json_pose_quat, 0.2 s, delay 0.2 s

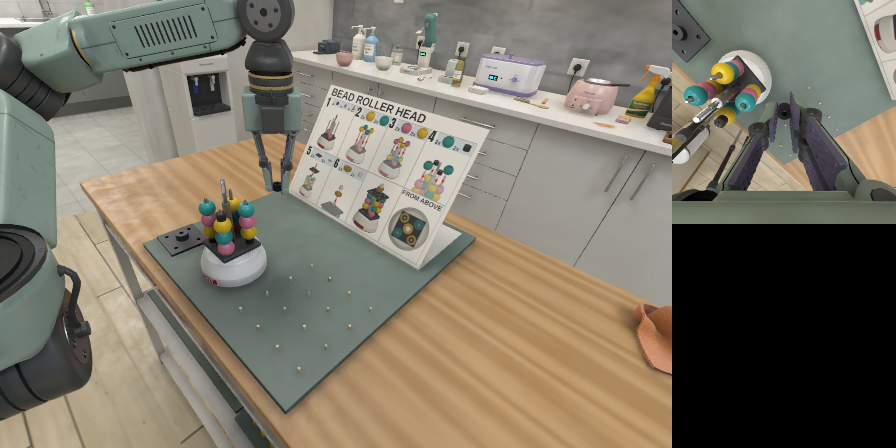R 612 17 200, 1 0 -100, 69 -72 1, 13. Base. Camera 241 -349 470, 69 44 -57, 57 -82 6
{"arm": {"position": [0.612, 0.017, 0.200], "rotation": [0.003, 0.928, 0.372, 0.002], "gripper": 0.013}, "base": [0.000, 0.000, 0.000]}

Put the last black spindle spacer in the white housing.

{"arm": {"position": [0.582, 0.085, 0.235], "rotation": [0.001, 0.907, 0.420, 0.000], "gripper": 0.008}}
